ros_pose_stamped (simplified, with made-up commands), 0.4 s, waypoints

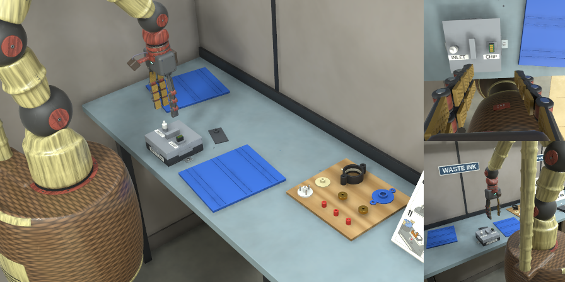R 393 -22 195, 1 0 -100, -21 -98 0, 60. Base. Camera -620 -1279 1171, 56 60 -57, 68 -73 -9
pose: {position: {x: 0.3932, y: -0.0223, z: 0.1952}, orientation: {x: 0.995, y: -0.103, z: 0.003, w: 0.000}}
gripper: {position: 0.0603}
base: {forward: 0.0000, left: 0.0000, turn_left: 0.000}

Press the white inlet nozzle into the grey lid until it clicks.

pose: {position: {x: 0.3981, y: -0.0116, z: 0.1895}, orientation: {x: 0.995, y: -0.103, z: 0.004, w: -0.003}}
gripper: {position: 0.0243}
base: {forward: -0.0001, left: 0.0001, turn_left: 0.000}
